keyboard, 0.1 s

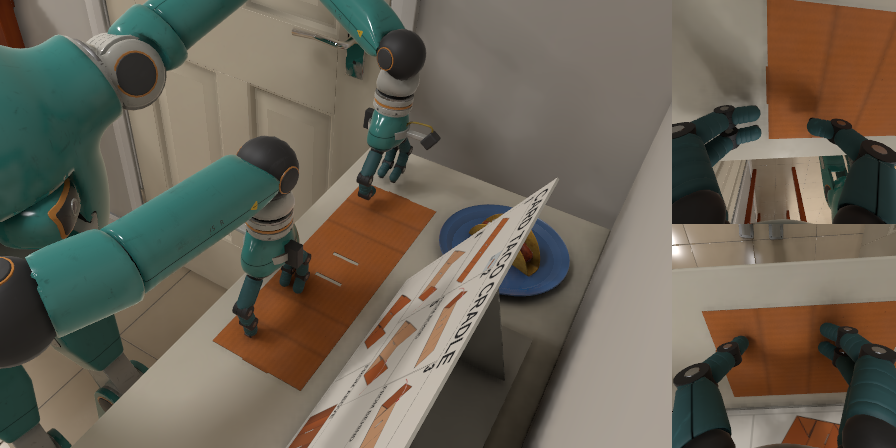R -55 669 563, 1 100 1, 52 -1 86, 79, tips 0 -49 146, 12 47 147, -12 47 147. L 105 669 822, -5 99 -9, -52 -10 -85, 46, tips 0 32 130, 12 -31 130, -12 -31 130. Base. Camera 686, 3 68 74, 100 -5 0

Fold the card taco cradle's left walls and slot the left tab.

R> z5 L> f2 x1
